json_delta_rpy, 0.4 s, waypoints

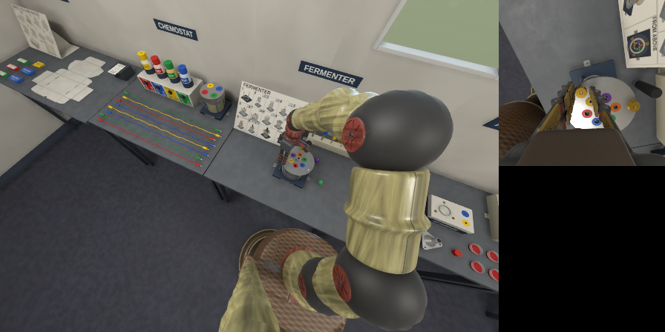R 491 220 956, -2 -1 -100, 96 -28 -1, 32. Base. Camera 34 219 1722, 40 17 -90, 40 -92 0

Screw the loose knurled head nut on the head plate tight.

{"arm": {"position": {"x": -0.7, "y": 0.1, "z": -0.1}, "rotation": {"roll": 1.0, "pitch": 0.1, "yaw": 52.2}}}
